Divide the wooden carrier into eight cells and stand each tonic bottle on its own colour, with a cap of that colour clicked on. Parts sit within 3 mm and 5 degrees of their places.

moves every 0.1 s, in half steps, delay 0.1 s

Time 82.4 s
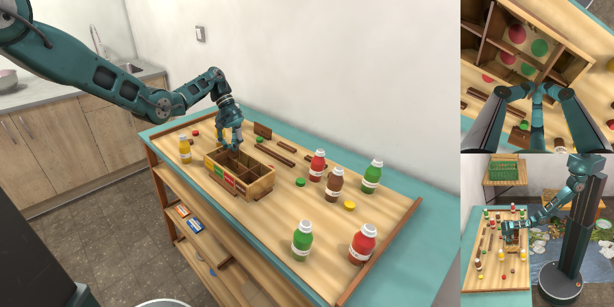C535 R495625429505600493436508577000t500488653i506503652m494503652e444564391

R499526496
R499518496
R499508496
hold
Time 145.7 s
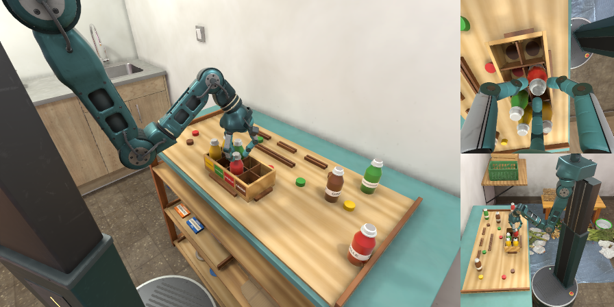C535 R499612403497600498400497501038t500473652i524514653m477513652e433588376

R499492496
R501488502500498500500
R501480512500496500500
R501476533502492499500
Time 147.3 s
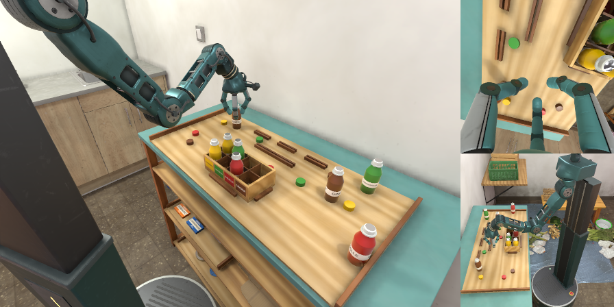C535 R500606472503600503413504450038t500473652i524514653m476514652e447572409

R502502607505476497500
R503504605505476497500
R503506603506476498500
R503506588506480498500
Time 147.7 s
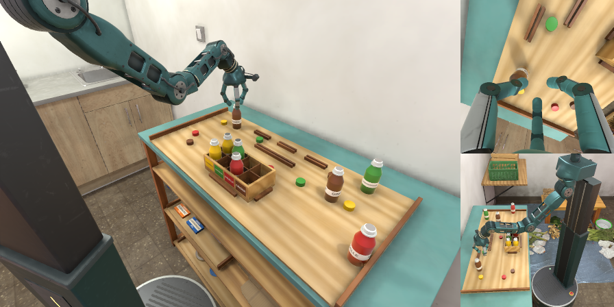C535 R500607493504600505423506437038t500473652i524514653m476514652e450563420

R502510560504486499500
R502512531504492499500
R500506508
R499500496
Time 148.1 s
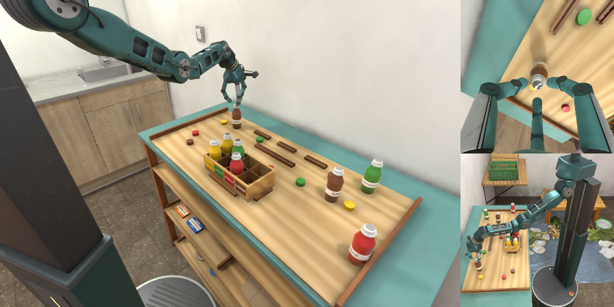C535 R501609505503600507429507430038t500473652i524514653m476514652e453550430

hold
hold
hold
hold
R500498492
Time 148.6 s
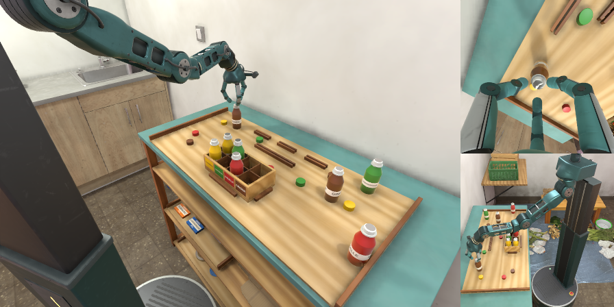C535 R501609505504600508429508430038t500473652i524514653m476514652e453551430

hold
hold
hold
R498516494t500504500i496498500m503498500
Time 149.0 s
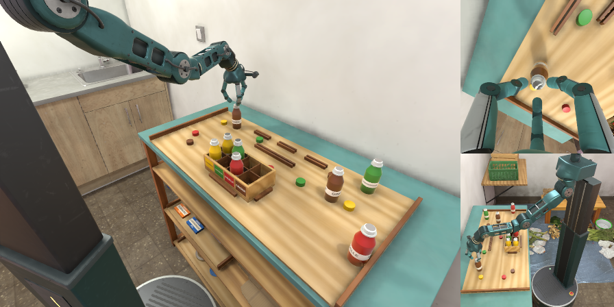C535 R501609505504600508429508430038t500473652i524514653m476514652e453551429

R498530494
R498526494499498498500t500504500i496497500m504498500
R499514496t500504500i495497500m504498500
R497504495500500500500t500504500m504498500
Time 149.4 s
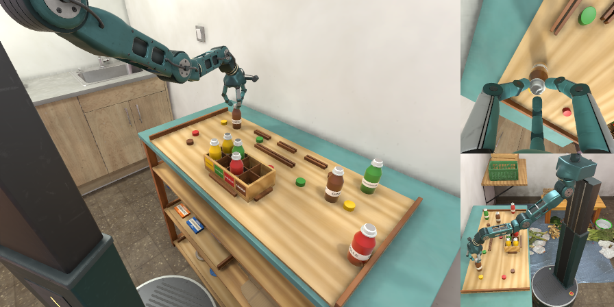C535 R501614505504600507429508430031t500477652i520512653m479512652e453550430

Rt500504500i499500500m504498500
Rt500504500m504498500
R498500494t500502499i495497498m503498499
Rt500505498i490494496m506497497
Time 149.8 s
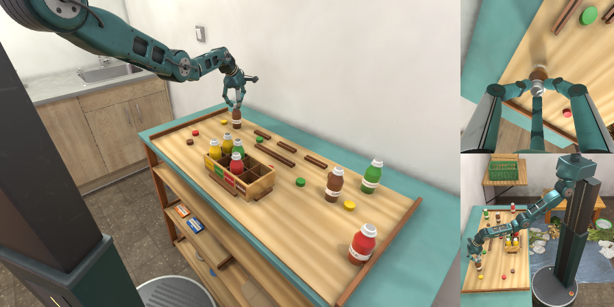C535 R501614505504600507429508430025t500481653i519511653m482510653e453550430

Rt500506498m507496497
Rt500506498
R498500492t500507497
R500492484500502500500i493496497m507496496
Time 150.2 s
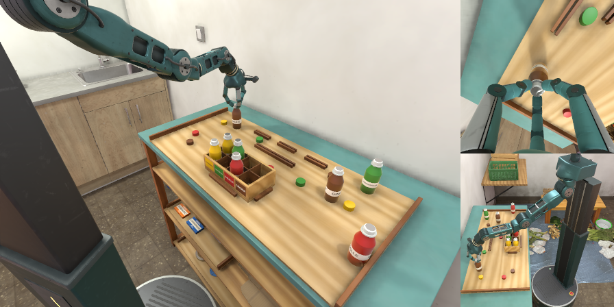C535 R501614505504600507429508430020t500481653i515509652m484509652e453549430

R502482470500506500500t500508496i492495497m508495496
R512472445502512499500t500509496i491494496m510494495
R518468419500518500500i490494495m511493495
R521470401498522501500t500510495i488493494m512493494
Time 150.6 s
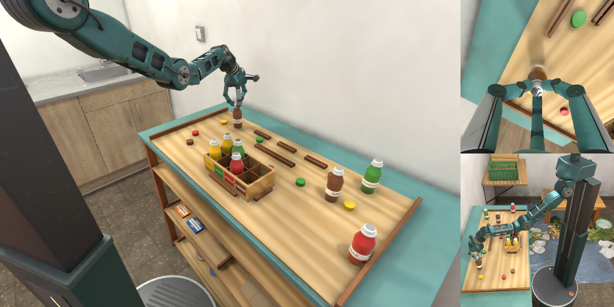C535 R502611500504600507426508433020t500482652i515509652m484509652e452557425

R522474397500524500500t500511495i487492493m513492493
R523478394498524501500t500512494i486492492m514491492
R524478396498524501500
R523476399499524502500t500513494i485491492m516490491
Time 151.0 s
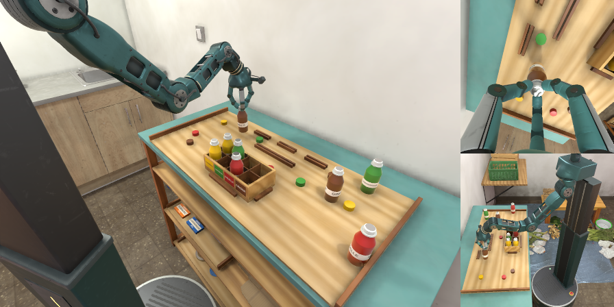C535 R507605478506600506416508447019t500482652i515509652m484509652e451568413

R520478397499526502500t500514493i484490491m517489490
R520478395498526501500t500515493i483489490m518489489
R520478395498524501500t500515492i482489489m519488488
R518476396498524501500
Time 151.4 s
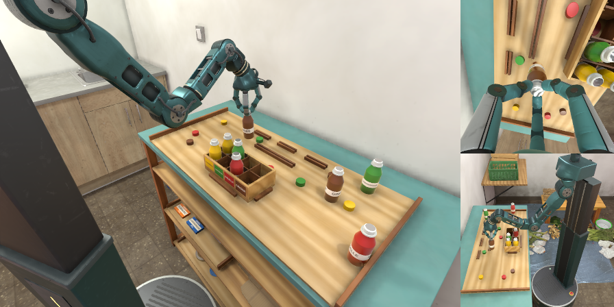C535 R511601456506600505407507464019t500483652i515509652m484509652e451574403

R516476396498524501500
R515480394498524501500
R513482393499524502500
R509488394499524502500
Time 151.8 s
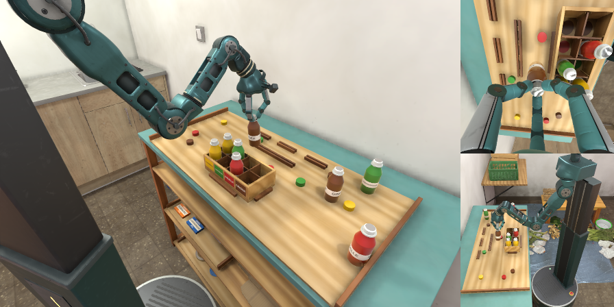C535 R515596434506600503402507481019t500483652i515509652m484509652e451578394

R504494393498524501500m519488488
R498500393498526501500m519488488
R490502395498526501500m519488488
R478502402498524501500m519488488
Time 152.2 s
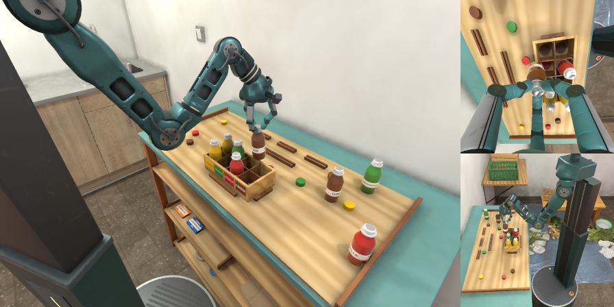C535 R516594411506600502400506500019t500483652i515509652m484509652e450581385

R468504413498520501500m519488488
R467506440501516502500m519488488
R471508468501510502500m519487488
R482506488498504501500m519487488
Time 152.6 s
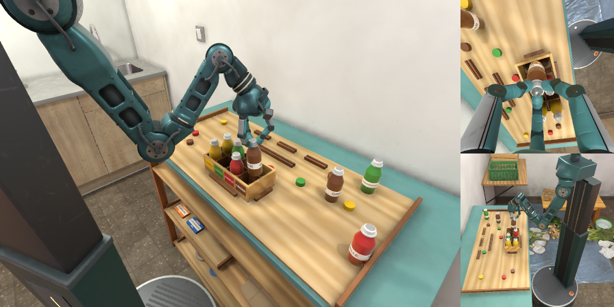C535 R510595393506600501401505516019t500483651i515509652m484509652e445584377

Rm519487488
Rm519487488
Rm519487488
Rm519487488
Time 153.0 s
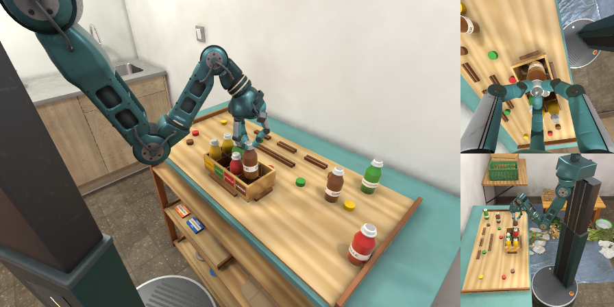C535 R508595392505600500402505517019t500483651i515509652m484509652e443585377

Rm519487488
Rm519487488
R500502500i482489490m519487488
Ri482489490m519487488
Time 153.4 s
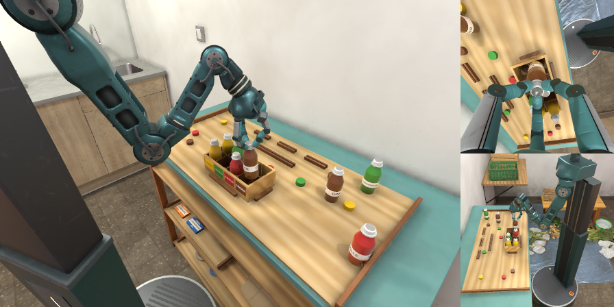C535 R508595392505600500402505517019t500483651i515509652m484509652e443585377

Ri482489490m519487488
Rm519487488
Rm519487488
R499506496502502506500m519487488
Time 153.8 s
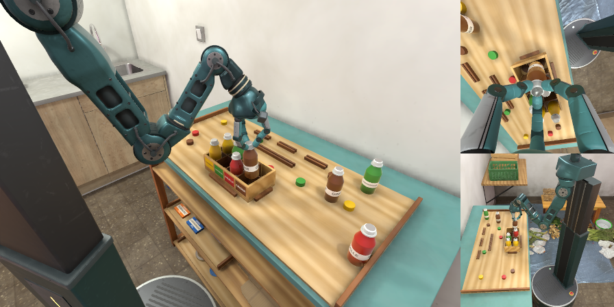C535 R508595392505600500402505517019t500483652i515508652m484509652e443585377

R501514496500502515500m519487488
R503532497498500515500m519487488
R501552498m519487488
R499562496m519487488
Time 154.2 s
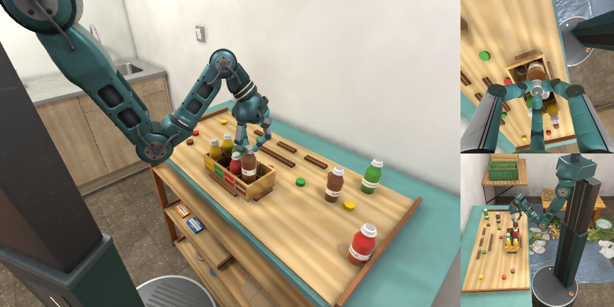C535 R508602392497600499402497518019t500483651i515508652m484509652e443585377

R497556497m519486488
R497540497m519486488
R499526498m518486488
R501514498m518486488
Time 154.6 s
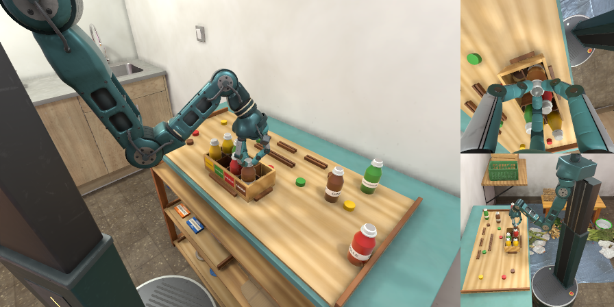C535 R508612392497600499402497518019t500483651i515508652m484509652e438587375

Rm518486488
Rm518486488
Rm518486488
Rm518486488
Rt500508497i491495496m510493495
Rt500499500i499500500m501500500
Ri501500500m499500500
Rt500499500i501501500m499501500
Rt500499500i502501500m498501500
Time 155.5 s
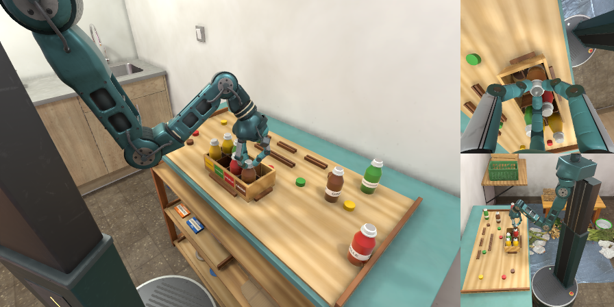C535 R508612392497600499402497518024t500481652i517510653m482510652e438587375

Rt500498500i502501500m498501500
Rt500492500i507504500m494504500
Rt500492500m495503500
Rt500495500
hold
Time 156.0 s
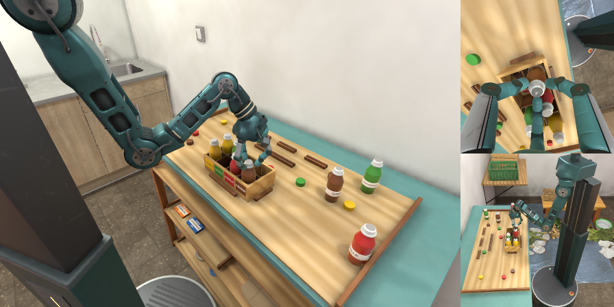C535 R508612392497600499402497518036t500473652i522513653m477513652e438587375

R499500498
R499498498
R501498498
R501498498
R499496498
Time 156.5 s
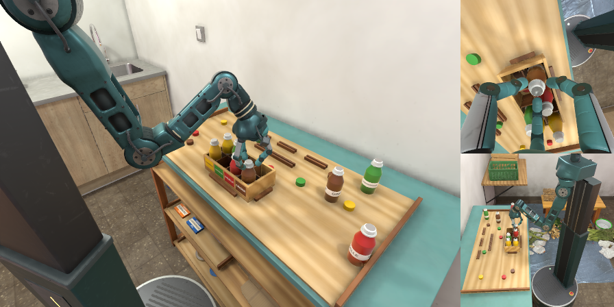C535 R508612392497600499402497518038t500473652i523514653m476514652e438587375

R499492498
R501484498
R501476496
R499474496
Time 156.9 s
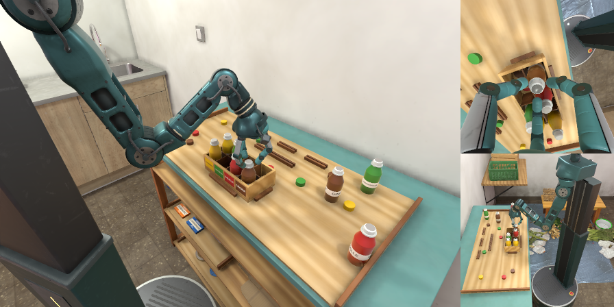C535 R508610392497600499402497518038t500473652i524514653m476514652e439586375

R499472498
R499478498
hold
hold
